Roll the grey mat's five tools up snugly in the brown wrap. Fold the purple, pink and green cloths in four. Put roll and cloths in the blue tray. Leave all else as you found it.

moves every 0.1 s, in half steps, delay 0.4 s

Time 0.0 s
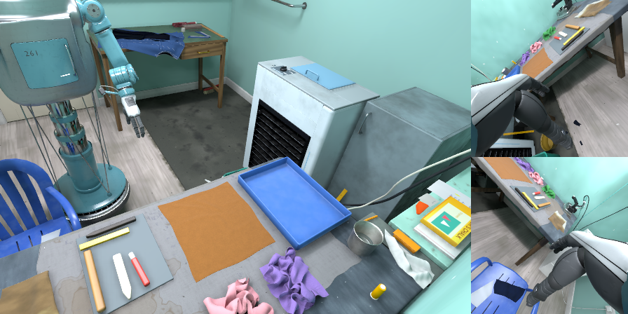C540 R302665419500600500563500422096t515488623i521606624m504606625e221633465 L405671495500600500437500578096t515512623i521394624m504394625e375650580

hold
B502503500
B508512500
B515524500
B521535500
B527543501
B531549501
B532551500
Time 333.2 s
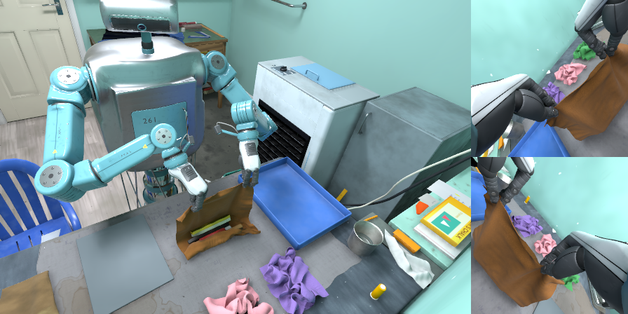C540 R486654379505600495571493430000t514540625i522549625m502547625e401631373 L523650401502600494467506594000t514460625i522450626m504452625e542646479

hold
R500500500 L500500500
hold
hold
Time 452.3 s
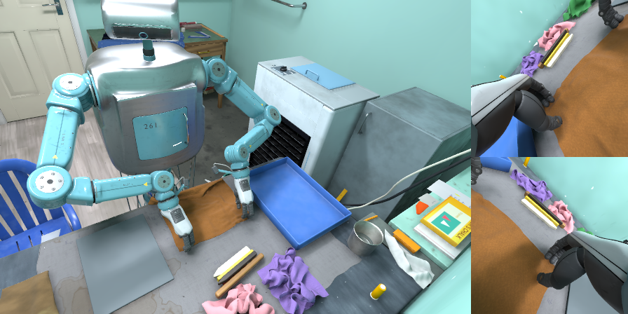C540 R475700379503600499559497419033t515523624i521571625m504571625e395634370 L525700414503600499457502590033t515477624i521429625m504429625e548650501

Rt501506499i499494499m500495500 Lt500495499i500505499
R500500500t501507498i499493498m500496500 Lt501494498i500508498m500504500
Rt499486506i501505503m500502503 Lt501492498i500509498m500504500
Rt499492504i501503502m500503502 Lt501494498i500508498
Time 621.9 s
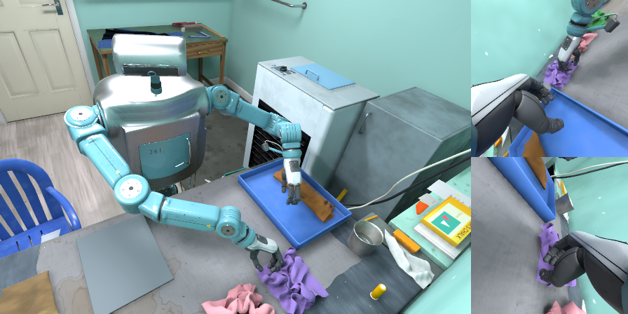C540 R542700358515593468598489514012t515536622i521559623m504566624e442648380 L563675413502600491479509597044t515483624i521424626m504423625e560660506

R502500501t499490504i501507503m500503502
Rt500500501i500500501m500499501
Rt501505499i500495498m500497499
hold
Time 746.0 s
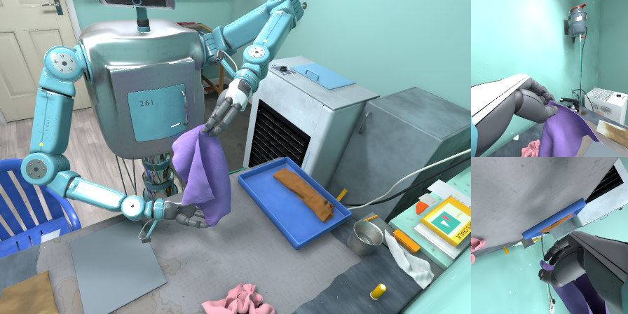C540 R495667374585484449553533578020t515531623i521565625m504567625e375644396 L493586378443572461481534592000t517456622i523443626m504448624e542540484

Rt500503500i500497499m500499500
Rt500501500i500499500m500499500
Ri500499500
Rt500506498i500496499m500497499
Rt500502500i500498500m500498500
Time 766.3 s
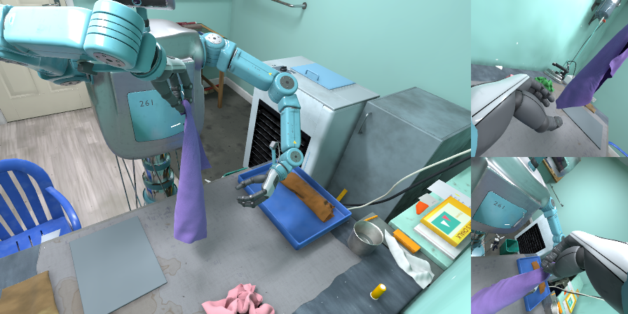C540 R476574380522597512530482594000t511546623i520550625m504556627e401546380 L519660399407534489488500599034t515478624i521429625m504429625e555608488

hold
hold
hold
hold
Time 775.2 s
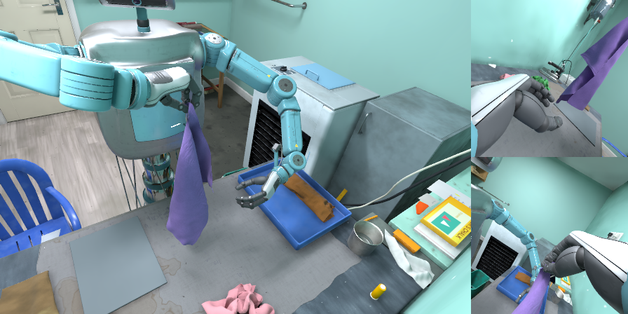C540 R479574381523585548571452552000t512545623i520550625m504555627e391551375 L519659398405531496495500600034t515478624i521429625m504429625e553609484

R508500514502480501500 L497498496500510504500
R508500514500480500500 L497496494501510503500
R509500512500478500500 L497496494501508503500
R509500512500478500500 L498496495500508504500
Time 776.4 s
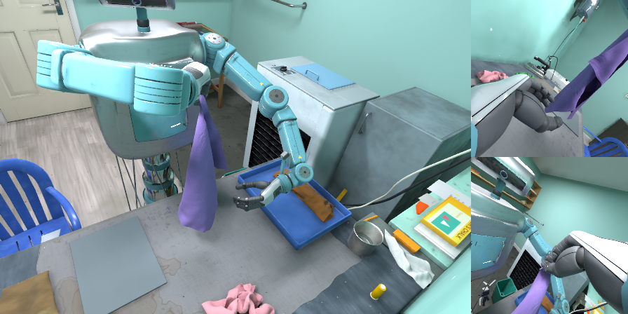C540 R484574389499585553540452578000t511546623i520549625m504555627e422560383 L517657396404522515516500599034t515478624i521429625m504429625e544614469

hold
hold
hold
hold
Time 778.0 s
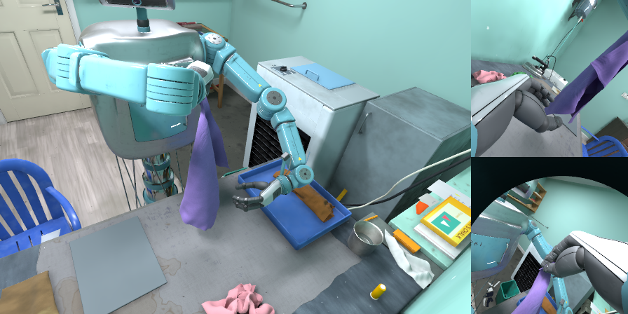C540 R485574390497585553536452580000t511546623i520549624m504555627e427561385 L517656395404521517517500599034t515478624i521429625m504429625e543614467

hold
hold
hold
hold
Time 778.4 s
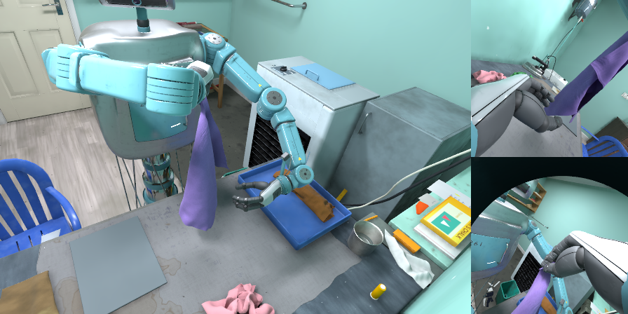C540 R485574390497585553536452580000t511546623i520549624m504555627e427561385 L517656395404521517517500599034t515478624i521429625m504429625e543614467

hold
hold
hold
hold
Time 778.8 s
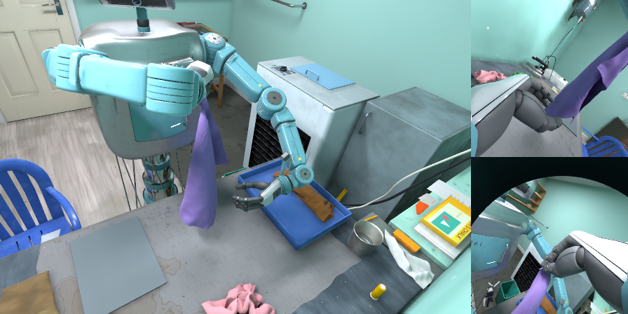C540 R485574390497585553536452580000t511546623i520549624m504555627e427561385 L517656395404521517517500599034t515478624i521429625m504429625e543614467

hold
hold
hold
hold
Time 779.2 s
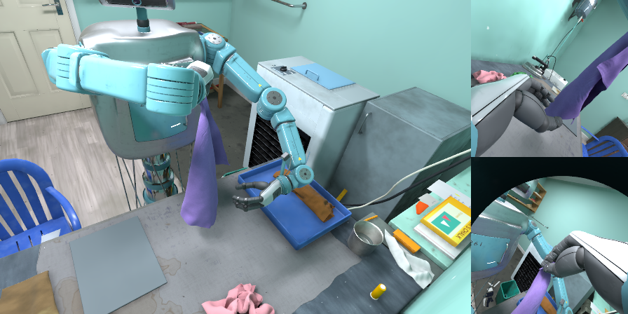C540 R485574390497585553536452580000t511546623i520549624m504555627e427561385 L517656395404521517517500599034t515478624i521429625m504429625e543614467

hold
hold
hold
hold
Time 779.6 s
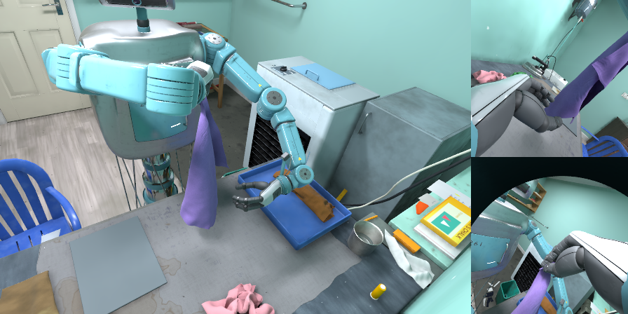C540 R485574390497585553536452580000t511546623i520549624m504555627e427561385 L517656395404521517517500599034t515478624i521429625m504429625e543614467

hold
hold
hold
hold
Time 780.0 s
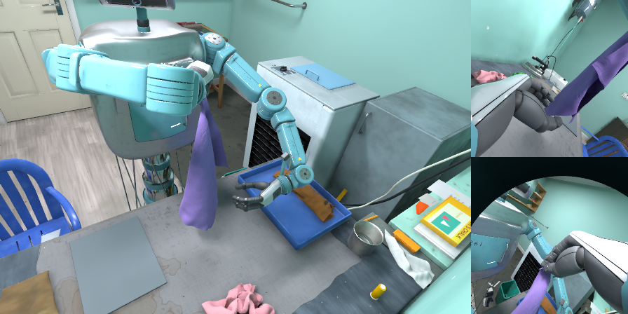C540 R485574390497585553536452580000t511546623i520549624m504555627e427561385 L517656395404521517517500599034t515478624i521429625m504429625e543614467

L491504504502494501500t500497500i500501500m500502500
L482508508501486503500t500494500i500504500m500505500
L474510513500480504500m500505500
L470512517500476504500t500495500i500503500m500505500
L465514517500474504500i500503500
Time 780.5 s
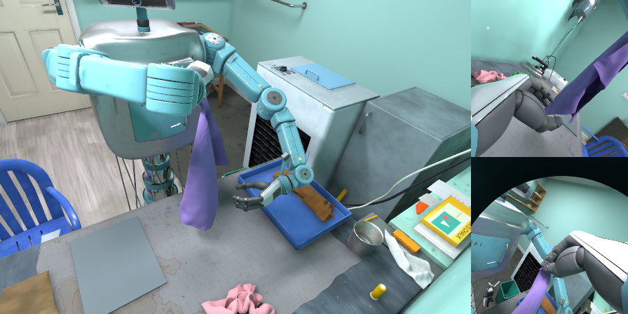C540 R485574390497585553536452580000t511546623i520549624m504555627e427561385 L516656395404521516517500599034t515478624i521429625m504429625e543614467

L464514519500474504500t500499500i500500501m500501500
L462512518500474504500t501492498i500505499m500503499
L465512517500474504500t501500500i500501500m500501500
L472510514500478504500t501494499i500504499m500502499
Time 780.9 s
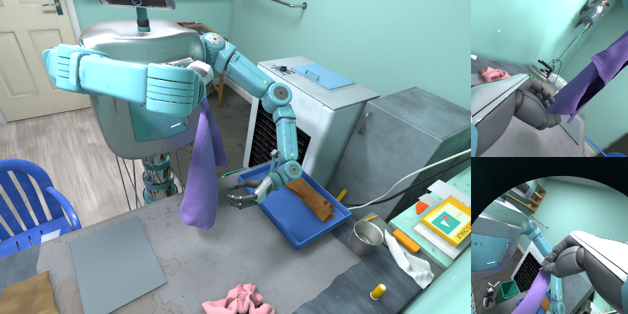C540 R485574390497585553536452580000t511546623i520549624m504555627e427561385 L511659398402518502502500600023t515472624i521433625m504435625e549614478

L478508511499484502500t500503501i500500501m500499501
L488504505499492502500
hold
L500500500m500499500
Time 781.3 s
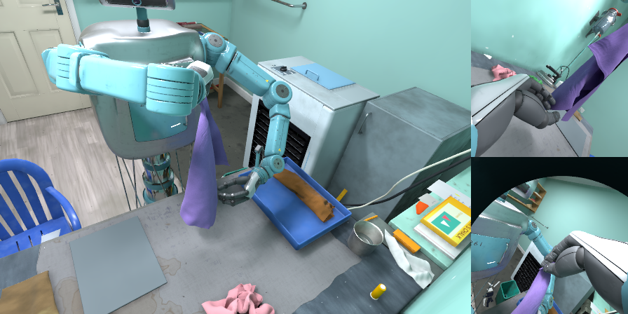C540 R485574390497585553536452580000t511546623i520549624m504555627e427561385 L503661401403515483483500599017t516468624i521436625m504437625e552618491

hold
hold
hold
hold
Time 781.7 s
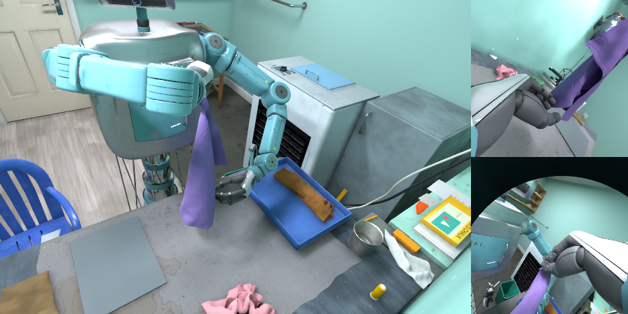C540 R485574390497585553536452580000t511546623i520549624m504555627e427561385 L501662401403514478478500597019t515470624i521436626m504436626e551620495

hold
hold
hold
L495500504500498500500
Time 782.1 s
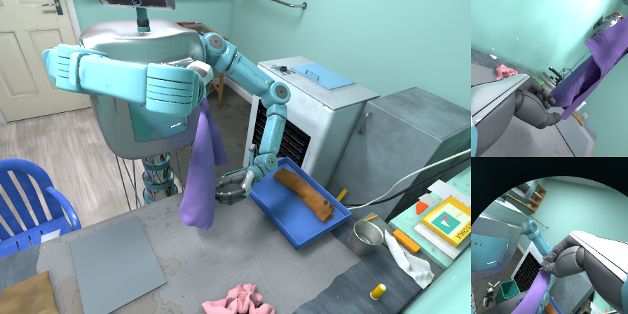C540 R485574390497585553536452580000t511546623i520549624m504555627e427561385 L501662401403514478478500598020t515470624i521436626m504435626e551620495

L491498511501496503500
L488498514500496504500
L487496511498496503500
L488498509
L486498508499498502500
L484500505
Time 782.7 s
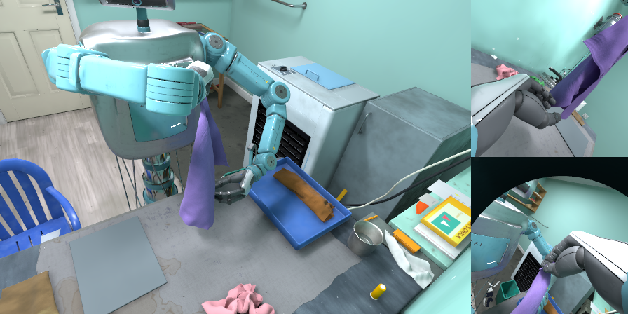C540 R485574390497585553536452580000t511546623i520549624m504555627e427561385 L500662402404513477477500597020t515470624i521436626m504435626e551621497

L484500500
L485502498
L486502497
L487502495
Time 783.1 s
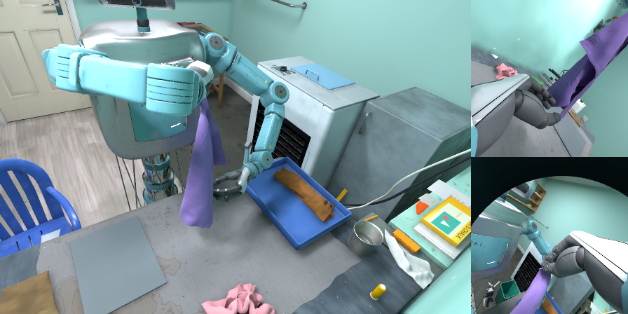C540 R485574390497585553536452580000t511546623i520549624m504555627e427561385 L498661404404511475474500597020t515470624i521436626m504435626e551622500

L487502495t500497500i500503500m500503500
L492500493t500496499i500504499m500502499
L498500495t500490498i500507498m500504499
L503500495t500497500i500505500m500505500
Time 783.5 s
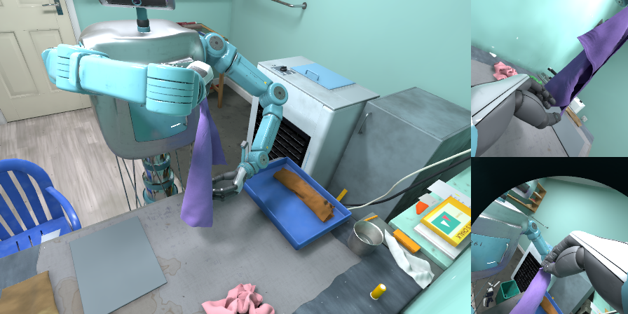C540 R485574390497585553536452580000t511546623i520549624m504555627e427561385 L494661404404511474474500597020t515470624i521436626m504435626e550624500

L502500497t500499501
L500500496t500500501i500503501m500504500
Lt500497500i500505500m500505500
Lt500496500i500506500m500505500
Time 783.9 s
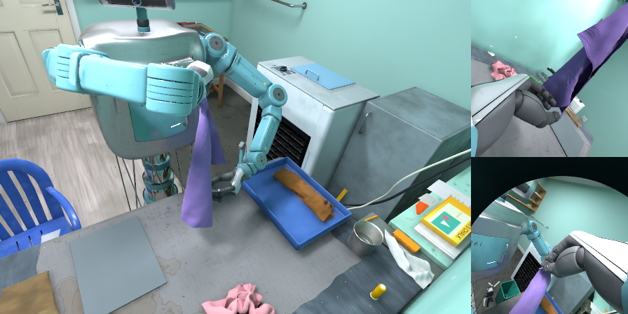C540 R485574390497585553536452580000t511546623i520549624m504555627e427561385 L493662403404511475474500597011t516466624i521440625m504438625e549624499

Lt500496500i500506499m500505500
Lt500496500i500506499m500505500
Lt500496500i500505499m500505500
Lt500495500m500505500
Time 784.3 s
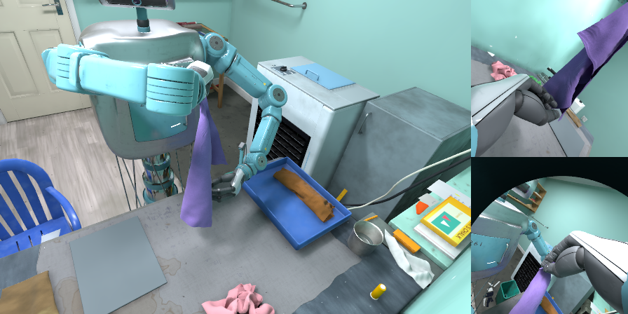C540 R485574390497585553536452580000t511546623i520549624m504555627e427561385 L493662402404511475474500597004t515463624i521445626m504444625e549625498

Lt500494500
Lt500493500
Lt500493498i499504499m500502499
Lt501485494i498511495m500505497
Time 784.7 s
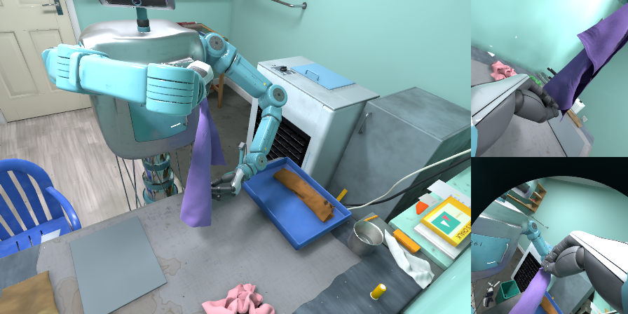C540 R485574390497585553536452580000t511546623i520549624m504555627e427561385 L493662402404511475474500597000t515460625i521450626m504450626e549625498

Lt502476490i498517492m501508495
Lt503472489i498518492m501509495
Lt504472489
hold
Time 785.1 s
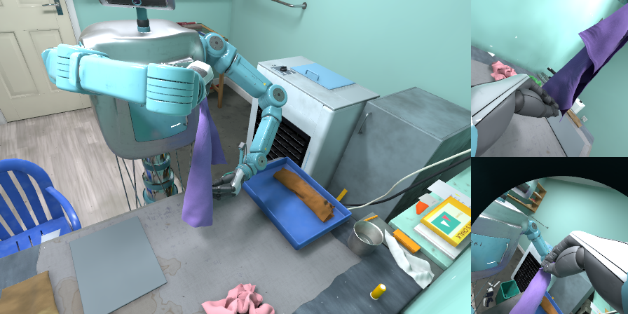C540 R485574390497585553536452580000t511546623i520549624m504555627e427561385 L493662402404511475474500597000t515459626i522449626m504452626e549625498

hold
L503500504499492502500
L507500508499484502500t504483493i499510495m502502497
L510500515499476502500t503502498i500493501m501490500
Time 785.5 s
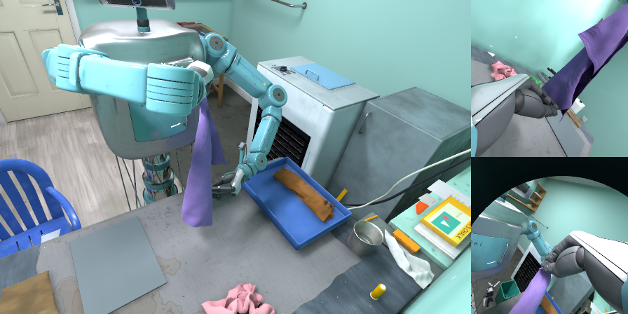C540 R485574390497585553536452580000t511546623i520549624m504555627e427561385 L493662402404511475474500597000t513457625i521451625m503454625e549625498

L511500518499472502500t502515499i501483500m501480500
L512502520499468502500t501519500i500483501m500483501
L513502519499466502500i500487500m500488501
L513502519499466502500m500495500
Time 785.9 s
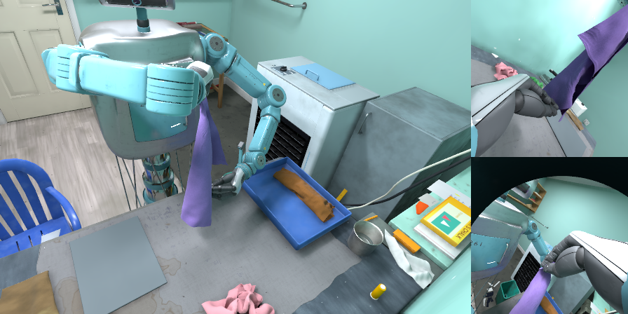C540 R485574390497585553536452580000t511546623i520549624m504555627e427561385 L494662403405510469469500595000t513456625i521451625m503453625e548626501

L513502519499466502500t500502500
L513502519499466502500
L511502518499468502500
L510502515499474502500
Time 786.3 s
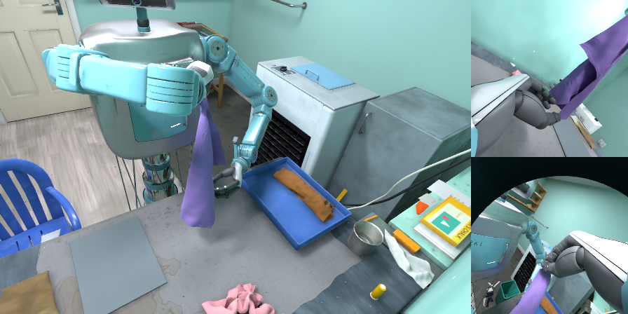C540 R485574390497585553536452580000t511546623i520549624m504555627e427561385 L496662406415509449449500586024t515472624i522433626m504434626e541635516

L508502509499480502500
L506502506
hold
L500500500
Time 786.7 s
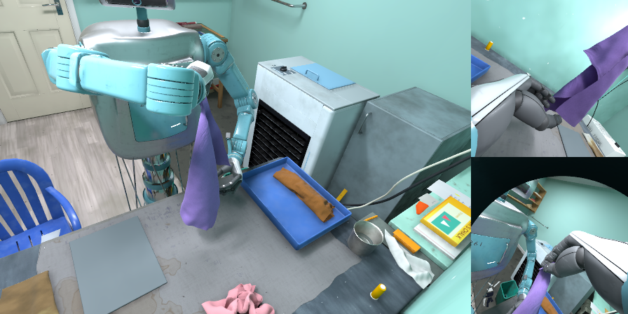C540 R485574390497585553536452580000t511546623i520549624m504555627e427561385 L499662409429508430430500571028t515475624i521431626m504432625e523646530

L498500499500498500500
hold
hold
hold
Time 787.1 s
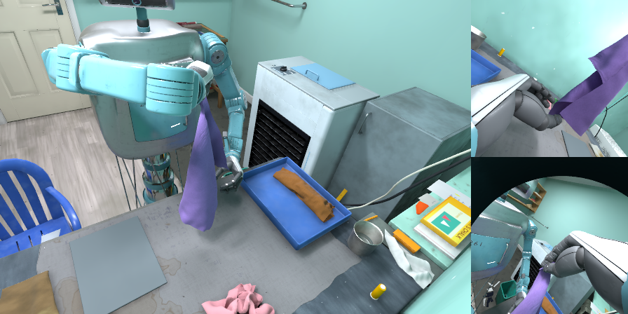C540 R485574390497585553536452580000t511546623i520549624m504555627e427561385 L501662410435508424424500565028t515475624i521431626m504432625e514649533

hold
hold
hold
hold
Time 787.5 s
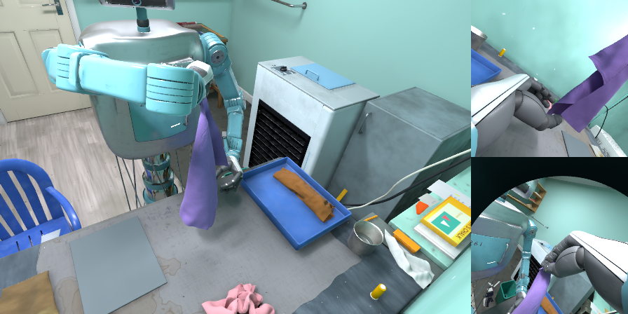C540 R484574390497585553536452580000t511546623i520549624m504555627e427561385 L501662410436508424423500564028t515475624i521431626m504432625e513650533

hold
hold
hold
hold
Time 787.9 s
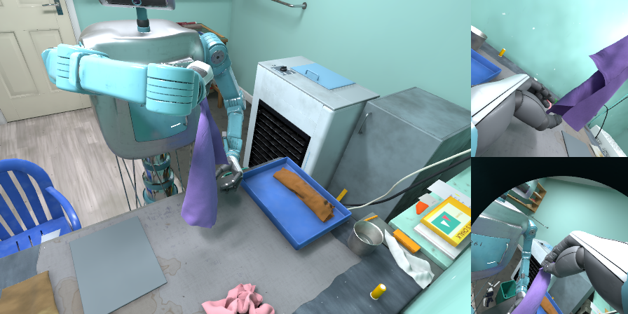C540 R485574390497585553536452580000t511546623i520549624m504555627e427561385 L501662410436508424423500564028t515475624i521431626m504432625e513650533

hold
hold
hold
hold
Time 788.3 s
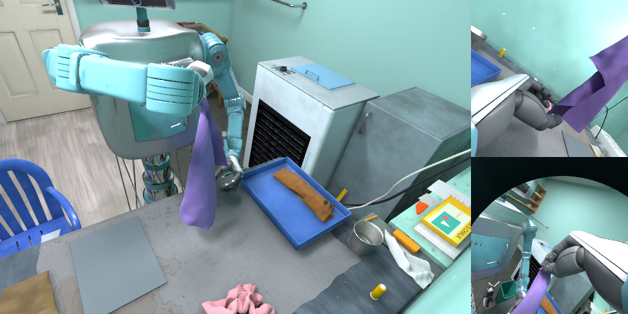C540 R485574390497585553536452580000t511546623i520549624m504555627e427561385 L501662410436508424423500564028t515475624i521431626m504432625e513650533

hold
hold
hold
hold
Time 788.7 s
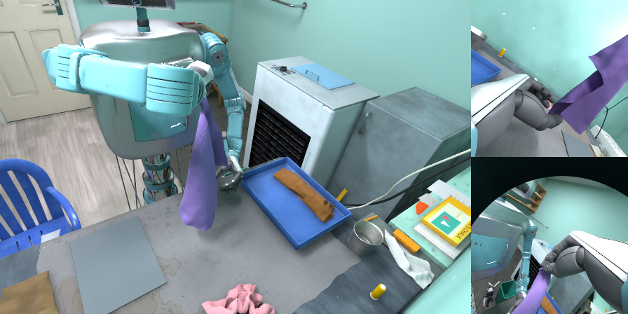C540 R485574390497585553536452580000t511546623i520549624m504555627e427561385 L501662410436508424423500564028t515475624i521431626m504432625e513650533

hold
hold
hold
hold
hold
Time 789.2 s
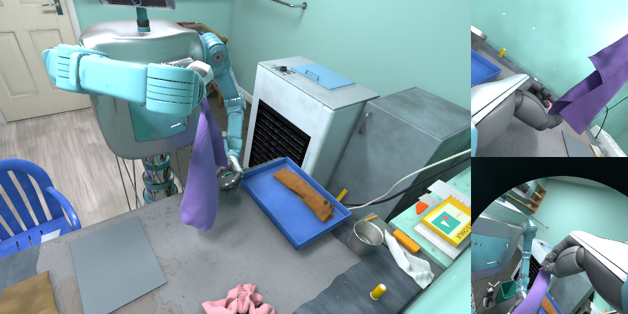C540 R485574390497585553536452580000t511546623i520549624m504555627e427561385 L501662410436508424423500564028t515475624i521431626m504432625e513650533

hold
hold
hold
hold
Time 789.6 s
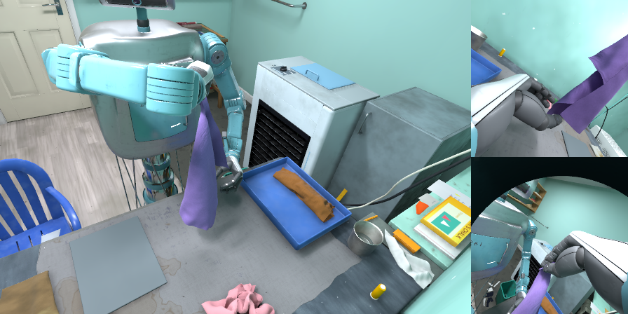C540 R485574390497585553536452580000t511546623i520549624m504555627e427561385 L501662410436508424423500564028t515475624i521431626m504432625e513650533

hold
hold
hold
hold
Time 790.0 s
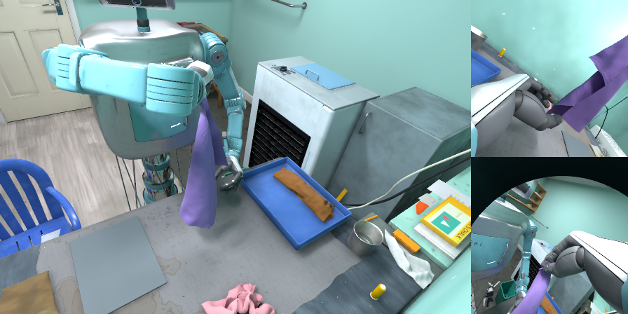C540 R485574390497585553536452580000t511546623i520549624m504555627e427561385 L501662410436508424423500564028t515475624i521431626m504432625e513650533

hold
hold
hold
hold
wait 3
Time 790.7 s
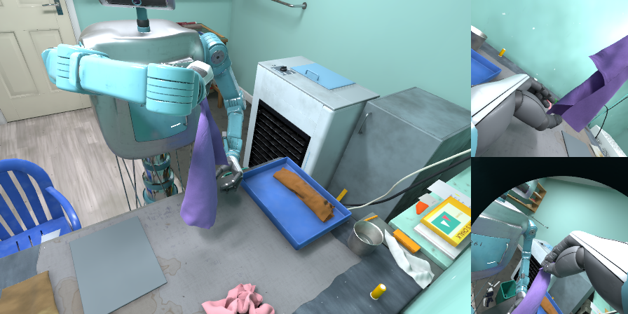C540 R485574390497585553536452580000t511546623i520549624m504555627e427561385 L501662410436508424423500564028t515475624i521431626m504432625e513650533

hold
hold
hold
hold
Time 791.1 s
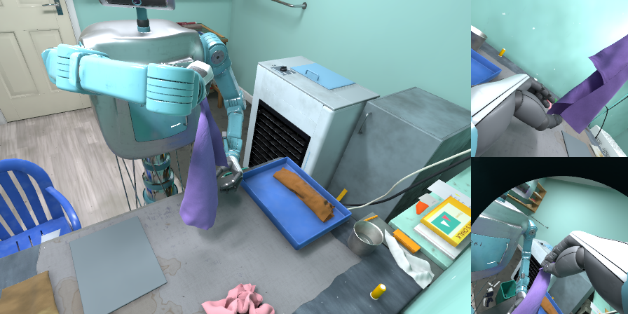C540 R485574390497585553536452580000t511546623i520549624m504555627e427561385 L501662410436508424423500564028t515475624i521431626m504432625e513650533

hold
hold
hold
hold
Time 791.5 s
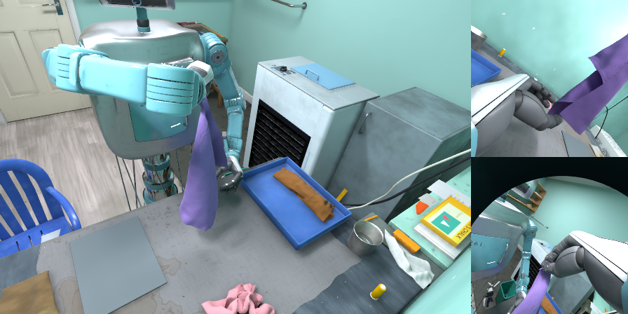C540 R485574390497585553536452580000t511546623i520549624m504555627e427561385 L501662410436508424423500564028t515475624i521431626m504432625e513650533

hold
hold
hold
hold
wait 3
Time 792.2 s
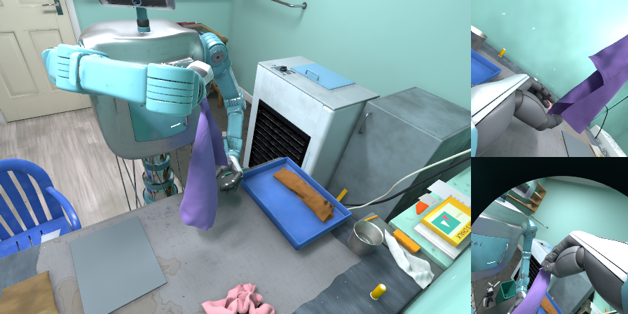C540 R485574390497585553536452580000t511546623i520549624m504555627e427561385 L501662410436508424423500564028t515475624i521431626m504432625e513650533

hold
hold
hold
hold
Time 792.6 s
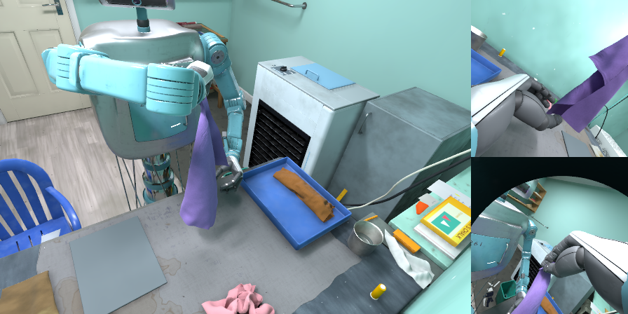C540 R485574390497585553536452580000t511546623i520549624m504555627e427561385 L501662410436508424423500564028t515475624i521431626m504432625e513650533

hold
hold
hold
hold
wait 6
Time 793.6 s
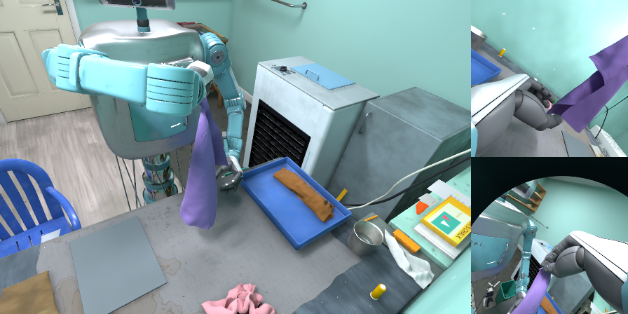C540 R485574390497585553536452580000t511546623i520549624m504555627e427561385 L501662410436508424423500564028t515475624i521431626m504432625e513650533

hold
hold
hold
hold
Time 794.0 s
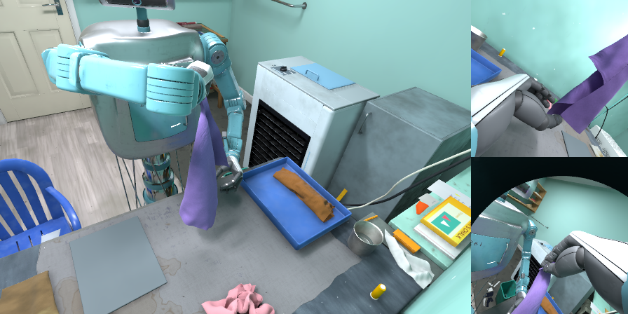C540 R485574390497585553536452580000t511546623i520549624m504555627e427561385 L501662410436508424423500564028t515475624i521431626m504432625e513650533

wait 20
L497502494t500495500i500506500m500504500
L491504488t500494500m500505500
L488504484m500505500
L489504487t500496499i500503499m500501500
L489504487t501490497i499507498m500503499
L486504488t499500500i499500500m500501500
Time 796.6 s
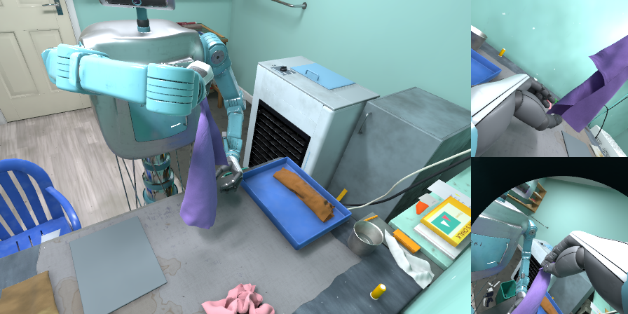C540 R485574390497585553536452580000t511546623i520549624m504555627e427561385 L501663410436508424423500564026t515474624i521433626m504433625e513650533

L486502488t500503501i500498500
L485502489
L485502489
L486500492t500501500
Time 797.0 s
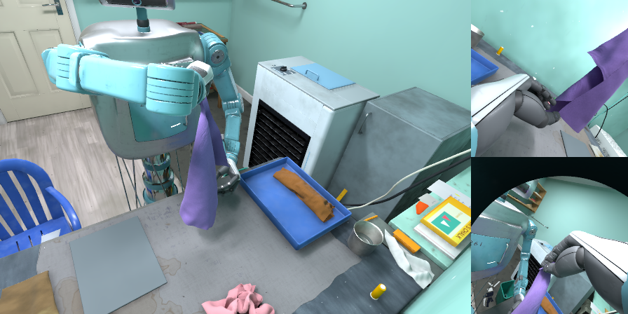C540 R485574390497585553536452580000t511546623i520549624m504555627e427561385 L499663407436508424423500564015t515468624i521438625m504437625e511652530

L486500492
L486500492
L485500494
L485498494
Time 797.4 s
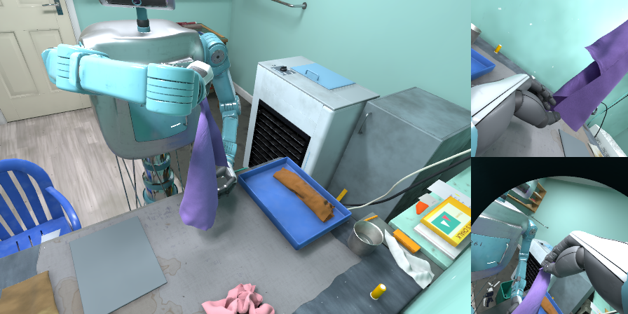C540 R485574390497585553536452580000t511546623i520549624m504555627e427561385 L496664405436508424423500564015t515468624i521438625m504438625e508654528

L484498496
L487498495t500498500i500501500m500503500
L493498496t500495500i500503500m500505500
L499498497m500505500
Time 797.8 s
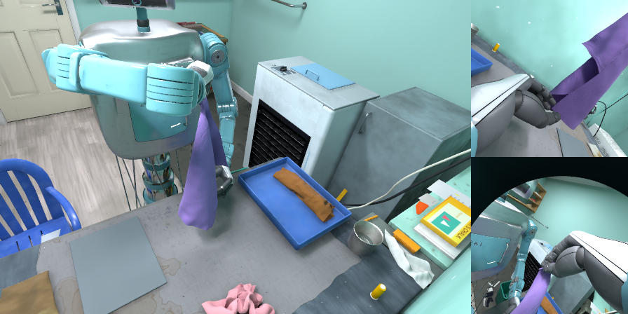C540 R485574390497585553536452580000t511546623i520549624m504555627e427561385 L492664403436508424423500564016t515469624i521438625m504438625e505655526

L504496497t500496500i500503500m500505500
L504498497t500496500i500503500m500505500
Lt500496500i500503500m500505500
L501500498t500496500i500504500m500505500
